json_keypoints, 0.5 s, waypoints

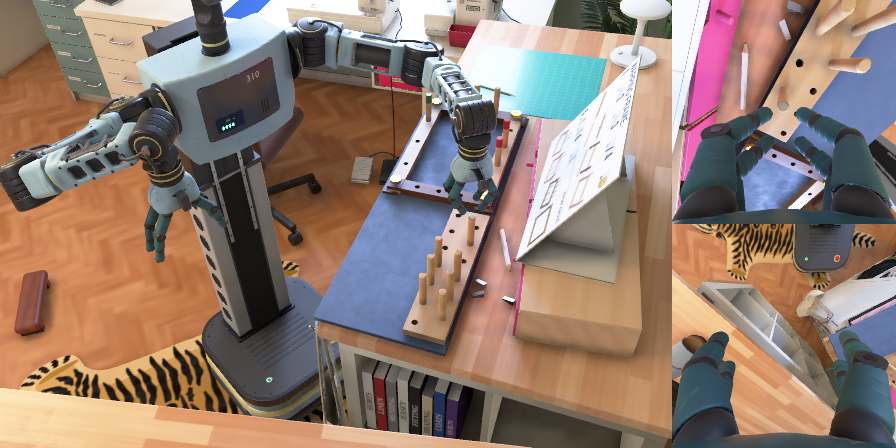R 401 -301 1218, 0 0 -100, 0 100 0, 112, tips 19 -66 131, 19 66 131, -19 66 131, -19 -66 131. L 581 261 1062, 0 0 -100, -51 -86 0, 24, tips 19 20 131, 19 -20 131, -19 -20 131, -19 20 131. Base. Camera 1310 -572 2049, -61 40 -69, 62 78 -9
{"right": {"points": [401.2, -300.9, 1337.8, 400.8, -366.8, 1217.9, 400.9, -235.1, 1217.8], "thumb": [18.6, -65.9, 131.1], "index": [18.6, 65.8, 131.2], "middle": [-18.6, 65.7, 131.2], "ring": [-18.6, -65.7, 131.2]}, "left": {"points": [581.0, 261.3, 1181.5, 570.0, 242.6, 1061.5, 592.5, 280.2, 1061.5], "thumb": [18.7, 20.0, 131.2], "index": [18.6, -20.1, 131.2], "middle": [-18.6, -19.8, 131.0], "ring": [-18.6, 19.9, 130.7]}, "base": [0.0, 0.0, 0.000]}

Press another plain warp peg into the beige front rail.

{"right": {"points": [401.1, -300.7, 1337.9, 400.8, -366.8, 1218.0, 400.8, -235.1, 1217.7], "thumb": [18.6, -65.8, 131.2], "index": [18.6, 65.7, 131.2]}, "left": {"points": [580.1, 263.8, 1151.5, 569.6, 246.0, 1031.5, 590.9, 281.7, 1031.6], "thumb": [18.7, 17.4, 131.2], "index": [18.6, -17.5, 131.2], "middle": [-18.6, -17.2, 131.1], "ring": [-18.6, 17.8, 130.7]}, "base": [0.0, -0.1, 0.000]}
